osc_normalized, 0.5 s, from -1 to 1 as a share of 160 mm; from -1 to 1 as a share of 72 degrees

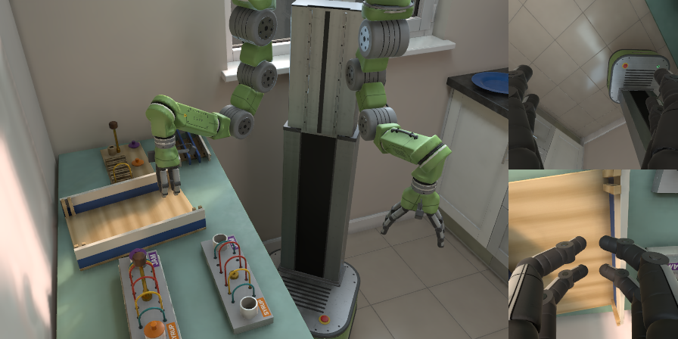R 448 -338 145, 13 3 -99, 73 68 11, 13, tips 18 -14 147, 18 14 147, -18 15 147, -18 -14 147. L 371 378 127, 0 0 -100, 0 -100 0, 126, tips 18 74 147, 18 -74 147, -18 -74 147, -18 74 147. Base. Camera 1428 335 974, -78 -31 -55, -36 93 -1

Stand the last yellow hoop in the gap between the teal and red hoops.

[-0.314, -0.664, 0.031, -0.010, 0.034, 0.011, 0.79, 0.000, 0.000, 0.000, 0.000, 0.000, 0.000, 0.000, 0.000, 0.000, 0.000, 0.000, 0.000, 0.000, -0.002, 0.001, 0.000, 0.000, 0.000, -1.00, 0.000, 0.000, 0.000, 0.000, 0.000, 0.000, 0.000, 0.000, 0.000, 0.000, 0.000, 0.000, 0.000, 0.000, 0.000]
